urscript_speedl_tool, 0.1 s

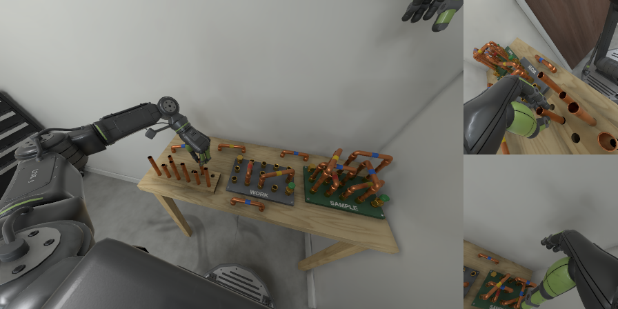R 341 37 362, 0 100 -1, 36 0 93, 96, tips 15 -12 123, 21 106 124, 4 106 125, -13 107 122, -28 104 102. L -123 467 392, 3 100 -1, -87 3 48, 8, tips 15 -33 124, 24 -56 125, 7 -56 125, -9 -40 58, -21 -39 53. Base. Camera 559, 0 74 68, 100 0 0

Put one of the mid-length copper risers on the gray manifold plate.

speedl(in_tool([0.001, -0.004, -0.002, 0.00, 0.00, 0.00]), a=5) # right
rq_move(0) # right
set_thumb([0.000, 0.000, 0.000]) # right
set_index([0.000, 0.000, 0.000]) # right
set_middle([0.000, 0.000, 0.000]) # right
set_ring([0.000, 0.000, 0.000]) # right
set_little([0.000, 0.000, 0.000]) # right
speedl(in_tool([-0.065, -0.089, -0.078, 0.00, 0.00, 0.00]), a=5) # left
rq_move(255) # left
set_thumb([0.000, 0.000, 0.000]) # left
set_index([0.000, 0.000, 0.000]) # left
set_middle([0.000, 0.000, 0.000]) # left
set_ring([0.000, 0.000, 0.000]) # left
set_little([0.000, 0.000, 0.000]) # left
set_base([0.000, 0.000, 0.00])
